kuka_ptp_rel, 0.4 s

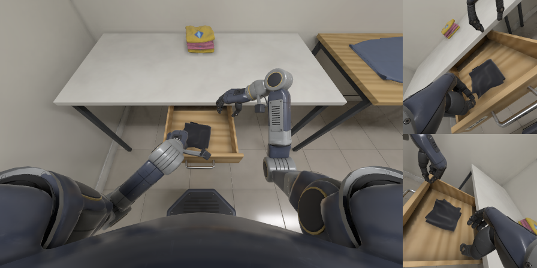R joints 21 36 -22 94 53 -101 -47, 488 -117 863, 3 8 -100, 35 93 9, 47, tips 15 16 125, 21 78 125, 4 78 125, -12 78 121, -28 80 110. L joints 63 16 -112 132 -16 -101 43, 337 76 815, 3 5 -100, -100 5 -3, 0, tips 15 -41 124, 17 -53 125, 7 -44 68, -10 -41 60, -21 -41 54. Torso joints 501. Base. Head 0 60. Camera 99 -1 1345, 50 0 -87, 0 -100 0

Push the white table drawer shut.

R: PTP_REL {A1 0.01, A2 -0.06, A3 -0.02, A4 -0.01, A5 -0.03, A6 0.05, A7 -0.06}
L: PTP_REL {A1 0.26, A2 9.27, A3 -15.13, A4 5.18, A5 2.64, A6 0.14, A7 10.68}
L: SET_thumb({thumb_x -0.6, thumb_y 0.3, thumb_z -1.0})
